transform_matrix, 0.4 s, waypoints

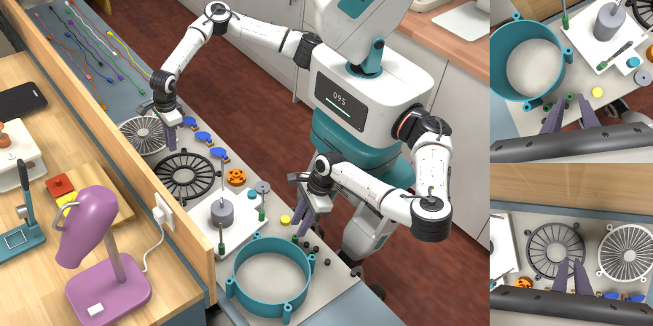R 511 -360 117, 0 0 -100, -5 -100 0, 14. L 366 121 85, 23 -8 -97, -32 -95 0, 34. Base. Camera 1010 739 1272, -41 -56 -72, -81 58 1
right matrix: 0.999 -0.053 0.002 0.511 -0.053 -0.999 -0.002 -0.360 0.002 0.002 -1.000 0.117; gripper: 0.014
left matrix: 0.918 -0.321 0.234 0.366 -0.310 -0.947 -0.083 0.121 0.248 0.004 -0.969 0.085; gripper: 0.034
base: 0.000 0.000 0.000

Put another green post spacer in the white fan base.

right matrix: 0.999 -0.052 0.002 0.511 -0.052 -0.999 -0.002 -0.360 0.002 0.002 -1.000 0.117
left matrix: 0.917 -0.322 0.234 0.373 -0.312 -0.947 -0.082 0.123 0.248 0.003 -0.969 0.085
